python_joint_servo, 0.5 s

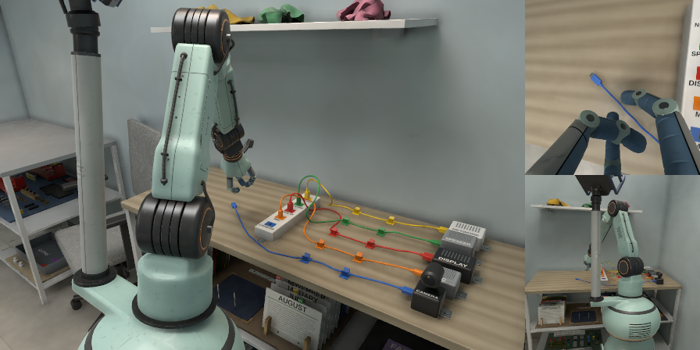R joints -29 14 123 129 -5 12, 437 250 125, 45 25 -85, -33 -84 -42, 31, tips 0 29 103, 18 10 147, -18 11 147. Torso joints 228. Base. Camera -431 -518 622, 73 57 -37, 60 -80 -3
arm.servo_j([-0.503, 0.240, 2.151, 2.256, -0.086, 0.217])
arm.gripper.move(0.031)
arm.move_thumb(0.000, 0.029, 0.103)
arm.move_index(0.018, 0.010, 0.147)
arm.move_middle(-0.018, 0.011, 0.147)
torso.move(0.228)
base.move(0.000, 0.000, 0.000)

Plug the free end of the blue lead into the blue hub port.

arm.servo_j([-0.445, 0.278, 2.175, 2.065, 0.120, 0.508])
arm.gripper.move(0.032)
arm.move_index(0.019, 0.011, 0.147)
arm.move_middle(-0.018, 0.010, 0.147)
